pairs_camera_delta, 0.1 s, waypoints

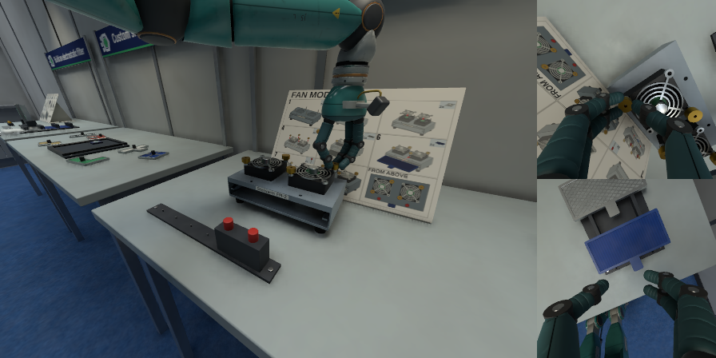R 423 72 -21, 20 80 56, 60 35 -72, 47, tips 0 -33 145, 12 31 146, -12 31 146. L 145 -38 390, 0 90 43, -94 14 -31, 10, tips 0 15 145, 12 -12 146, -12 -12 147. Base. Head 32 25. Camera 250, 0 -91 -42

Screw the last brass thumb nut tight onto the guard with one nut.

R: position x=+0 y=+0 z=+0 rotation rx=+0.4 ry=-0.7 rz=-0.1 grip=+1 thumb thumb_x=+0 thumb_y=+0 thumb_z=+0 index index_x=+0 index_y=+0 index_z=+0 middle middle_x=+0 middle_y=+0 middle_z=+0 | L: position x=+0 y=+0 z=+0 rotation rx=+0.0 ry=-0.5 rz=-0.5 grip=-10 thumb thumb_x=+0 thumb_y=-2 thumb_z=-1 index index_x=+0 index_y=+1 index_z=-1 middle middle_x=+0 middle_y=+2 middle_z=-1 | base forward=+0 left=+0 turn_left=+0.0 | head pan=-0.9 tilt=+0.0
